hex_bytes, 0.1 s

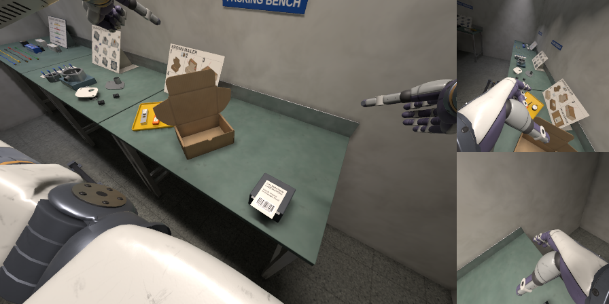R 336 191 304, -24 64 73, 97 21 13, 96, tips 15 -12 123, 21 106 124, 4 106 125, -13 107 122, -28 104 102. L -223 76 510, 31 58 75, 91 4 -41, 71, tips 15 12 123, 15 -105 124, 6 -43 75, -10 -40 67, -22 -39 60. Base. Head 34 47. Camera 580, 0 74 68, 100 0 0

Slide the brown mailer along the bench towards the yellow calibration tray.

8008008008008008000008008008008008008008008008008008008008008008007BB83D8DD7B67EA8865878018387E98007C97E9800800811800800800800800800800800800800800
